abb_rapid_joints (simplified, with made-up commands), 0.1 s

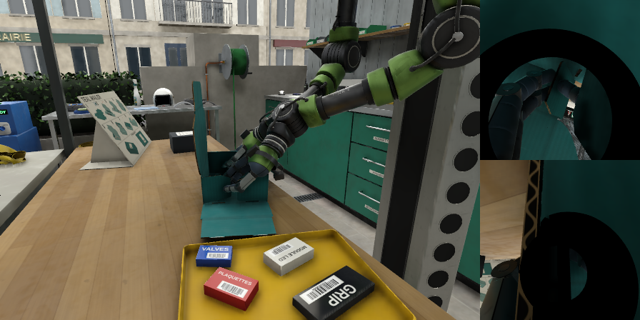R joints -34 -4 67 -66 -70 -11, 490 -128 29, 73 0 -68, -3 100 -3, 4, tips 0 -10 143, 12 11 145, -12 10 146. L joints -31 -8 76 -53 -62 -12, 491 101 45, 73 -18 -65, 1 96 -26, 1, tips 0 6 144, 12 -13 149, -12 -12 147. Torso joints 807. Base. Camera 491 754 316, -5 -96 -29, -100 6 -2
T_ROB_R: MoveAbsJ [-33.9,-4.4,66.5,-65.8,-70.0,-11.3], v10, fine, tool0;
T_ROB_R: g_MoveTo 3.8;
T_ROB_R: Set_thumb [0.0,-10.4,143.1];
T_ROB_R: Set_index [11.5,11.3,144.8];
T_ROB_R: Set_middle [-11.5,9.8,145.9];
T_ROB_L: MoveAbsJ [-30.9,-8.3,76.3,-52.9,-61.7,-12.2], v10, fine, tool0;
T_ROB_L: g_MoveTo 1.2;
T_ROB_L: Set_thumb [0.0,5.6,144.1];
T_ROB_L: Set_index [11.5,-13.2,148.7];
T_ROB_L: Set_middle [-11.5,-12.2,147.2];
Set_torso [807.3];
Set_base [0.0,0.0,0.0];

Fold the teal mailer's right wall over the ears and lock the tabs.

T_ROB_R: MoveAbsJ [-34.8,-3.8,64.2,-66.2,-71.2,-7.0], v100, fine, tool0;
T_ROB_R: g_MoveTo 0.4;
T_ROB_R: Set_thumb [0.0,6.8,134.3];
T_ROB_R: Set_index [11.5,-1.7,139.3];
T_ROB_R: Set_middle [-11.5,-7.4,138.1];
T_ROB_L: MoveAbsJ [-29.3,-12.8,89.2,-48.1,-65.5,-20.3], v600, fine, tool0;
T_ROB_L: g_MoveTo 6.7;
T_ROB_L: Set_thumb [0.0,8.5,144.0];
T_ROB_L: Set_index [11.5,-16.8,148.7];
T_ROB_L: Set_middle [-11.5,-15.6,147.2];
Set_base [0.0,0.1,0.0];
